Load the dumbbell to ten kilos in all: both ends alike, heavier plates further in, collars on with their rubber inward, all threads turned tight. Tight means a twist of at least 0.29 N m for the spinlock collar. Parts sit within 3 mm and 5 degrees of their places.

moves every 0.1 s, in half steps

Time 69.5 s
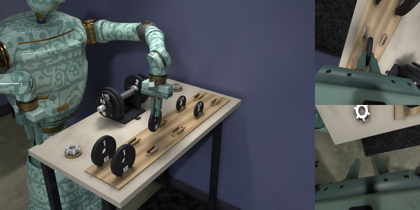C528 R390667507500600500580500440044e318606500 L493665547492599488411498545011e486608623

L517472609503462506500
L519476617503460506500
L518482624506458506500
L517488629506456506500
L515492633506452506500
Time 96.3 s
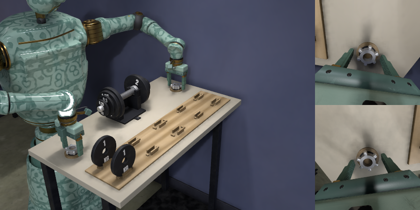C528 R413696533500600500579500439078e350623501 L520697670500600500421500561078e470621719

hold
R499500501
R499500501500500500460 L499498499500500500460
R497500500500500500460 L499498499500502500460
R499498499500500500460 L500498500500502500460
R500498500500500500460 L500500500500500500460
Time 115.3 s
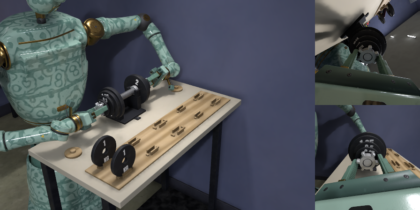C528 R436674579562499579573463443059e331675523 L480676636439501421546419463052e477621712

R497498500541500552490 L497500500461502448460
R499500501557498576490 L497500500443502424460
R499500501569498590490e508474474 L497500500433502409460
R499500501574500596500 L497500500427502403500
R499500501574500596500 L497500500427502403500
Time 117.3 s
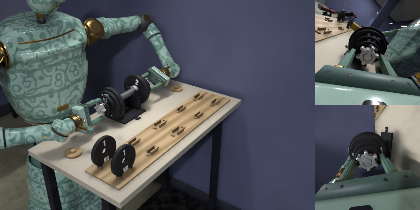C528 R436674579561499579512599492070e334665515 L479676635438501421428460556070e477621712

R499498501427500406500 L499498501572498596500
R500498500427502403500 L499500501573498597500
R501498501427500403500 L500500500573498597500
R500500500426500404500 L500498500573498597500
R500498500426500404500e496518518 L499498501573498597500
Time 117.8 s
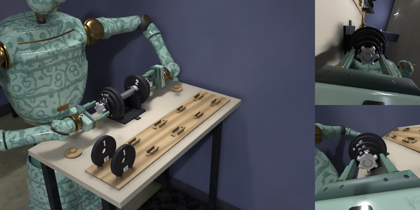C528 R437674579561499579575532442070e331673521 L479676635438500421495400504070e477621712

R499498501428500404500 L499498501572498596500
R499500501450500431500 L499498501553498569500
R500500500477500469500 L499500499523500531500
L499500499
L500500500500500500500
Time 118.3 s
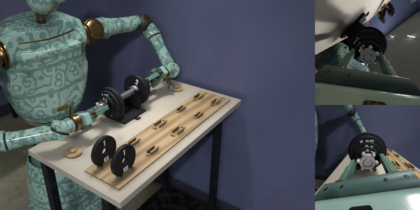C528 R436674579561499579573461443070e331676524 L479676635438500421548421462070e477621712

hold
R499498501500500500460 L499498501500500500460
R500500500500500500460 L500498500499500499460
R500500500501502501460 L500498500499500496460
R499500501516502521500 L500498500486500480460
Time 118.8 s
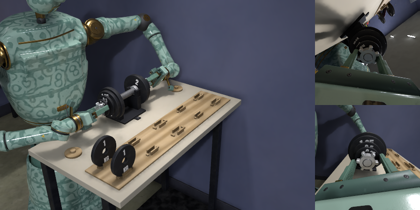C528 R437674579562499579573462443070e331676524 L479676635439500421547420463054e477621712

R499500501534500545500 L500498500466502455460
R500500500553500569460 L500498500448502430500
R499500501566500584490e507478476 L500498500437502413500
R499500501572498593490 L500498500430502406500
R499500501574498596490 L500498500428502402500
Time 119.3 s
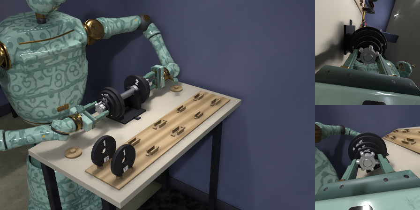C528 R437674580562499579572540444060e332671520 L479676635438500421488401509054e477621712

R499500501574500596500 L500496500427502400500
R497500503574500596500 L499496499427502403500
R497500503576498597500 L499496499426502402500
R496500501574498596500 L497496500427502403500
R496500501553498569500 L499496501448502430500
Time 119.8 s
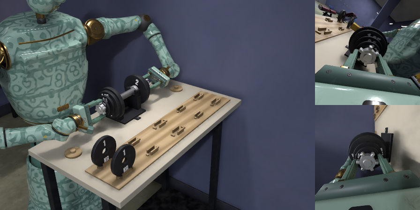C528 R437674580562499578503600498060e335664514 L479676634439500421424470558054e477621712

R496500501523498528500 L497496503477502469500
R496500501506500506500
hold
hold
hold
R499498501500500500500 L499498501500500500500
hold
hold
hold
R499498501500500500500
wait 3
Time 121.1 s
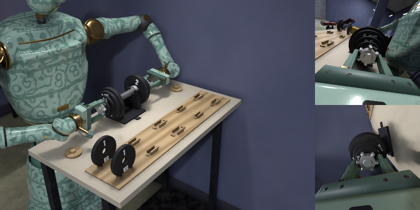C528 R437675580562500579490599509060e335663513 L479676634439501421422487561054e477621712

R497498500499500499510 L499498501501500501516
R497498500494500492500 L499498501504500507500
R497500500479500470500 L499498501521500530500
R500500500460500447500 L499500501540500553500
R500500500441500426500 L499500501557500573500
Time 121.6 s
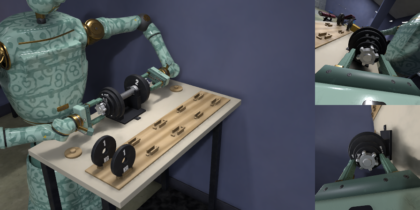C528 R437674580562499579510599493070e334665515 L479676635438500421427462557070e477621712

R499500501431500413500 L499500501567498589500
R500500503427500406500 L499500501572498596500
R501498501427500403500 L499500501573498597500
R500498500427500403500 L499500499574498598500
R500500500426500404500 L499498499573498597500
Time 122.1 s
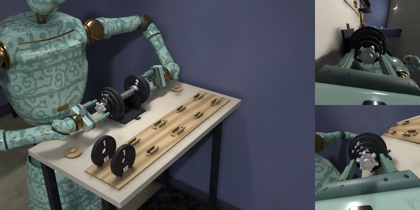C528 R437674580562499579570546445070e332673521 L479676635438500421482402513070e477621712

R500500500426500404500e497516517 L499498501573498597500
R500498500430500412500 L499498501569498590500
R499498501456500442500 L499498501544500558500
L500500500517500522500
L500500500503500503500
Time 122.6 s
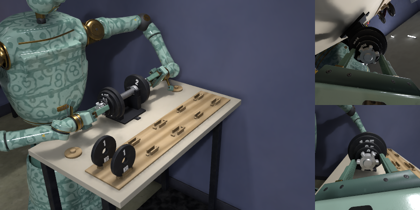C528 R437674580562499579572461443070e331676525 L479676635438500421548421462070e477621712

hold
R500498500500500500460 L500498500499500499460
R499498499500498500460 L500498500499500499460
R499500499504498507460 L499498499496500493460
R500500497520498528490 L499498499479500470460
